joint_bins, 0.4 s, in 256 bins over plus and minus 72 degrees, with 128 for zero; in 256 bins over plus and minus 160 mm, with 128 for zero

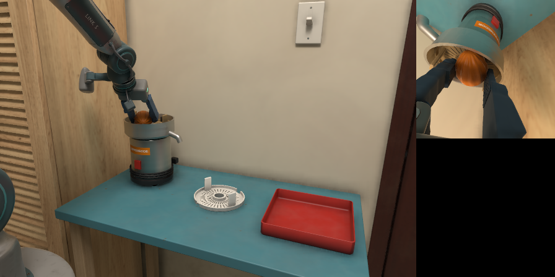R joints 2 12 115 32 20 -45, 622 24 223, 58 16 -80, -27 96 0, 55. Torso joints 43. Camera -249 -461 439, 92 26 -28, 27 -96 0

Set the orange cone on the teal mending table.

128 122 122 110 141 144 130 128
